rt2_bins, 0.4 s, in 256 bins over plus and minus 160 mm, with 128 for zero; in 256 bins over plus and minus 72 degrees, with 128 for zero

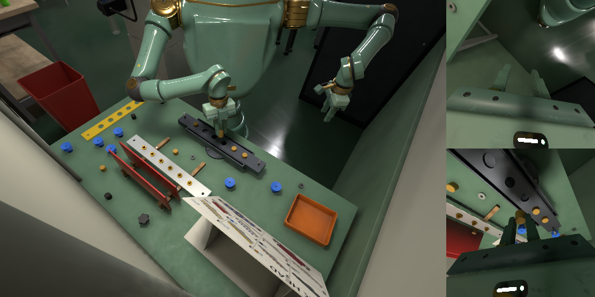R 394 -44 996, 24 7 -97, -34 94 -2, 20. L 342 374 1030, 0 0 -100, -100 8 0, 42. Base. Camera 953 -66 1657, -58 3 -81, 3 100 2

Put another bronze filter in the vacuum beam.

0 123 137 95 128 128 128 253 128 128 128 128 128 128 157 128 128 128
